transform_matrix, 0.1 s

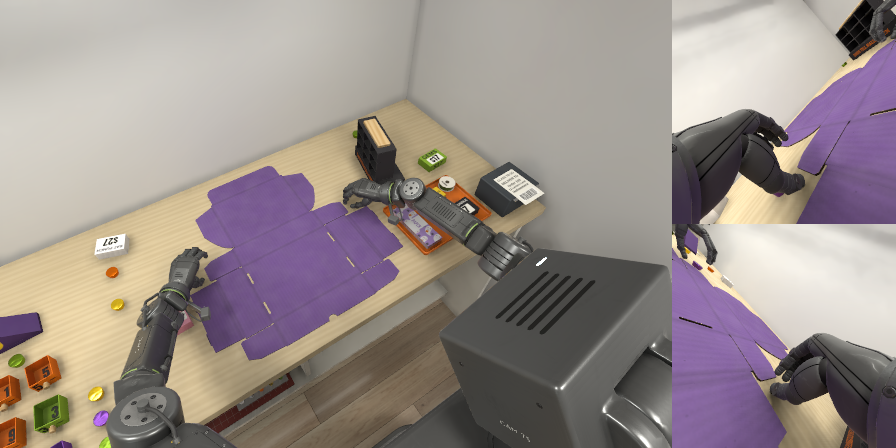R 710 -237 19, 44 31 -84, 69 48 54, 10, tips 13 28 105, 17 51 106, 3 51 105, -10 51 102, -23 53 92. L 725 204 32, 47 -33 -82, -67 48 -57, 48, tips 12 -9 104, 18 -70 105, 3 -70 105, -10 -70 102, -23 -72 92. Base. Camera 102 183 865, 53 -32 -79, -54 -84 -2
right matrix: -0.573 0.692 0.440 0.710 0.820 0.483 0.307 -0.237 0.000 0.537 -0.844 0.019; gripper: 0.010; thumb: 0.013 0.028 0.105; index: 0.017 0.051 0.106; middle: 0.003 0.051 0.105; ring: -0.010 0.051 0.102; little: -0.023 0.053 0.092
left matrix: -0.581 -0.666 0.468 0.725 -0.814 0.476 -0.333 0.204 -0.001 -0.575 -0.818 0.032; gripper: 0.048; thumb: 0.012 -0.009 0.104; index: 0.018 -0.070 0.105; middle: 0.003 -0.070 0.105; ring: -0.010 -0.070 0.102; little: -0.023 -0.072 0.092
base: 0.000 0.000 0.000

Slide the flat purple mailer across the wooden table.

right matrix: -0.567 0.697 0.439 0.702 0.824 0.478 0.304 -0.226 0.002 0.534 -0.846 0.013; middle: 0.003 0.051 0.106; little: -0.023 0.054 0.092
left matrix: -0.578 -0.667 0.471 0.715 -0.816 0.475 -0.329 0.205 -0.004 -0.574 -0.819 0.023; little: -0.023 -0.071 0.092
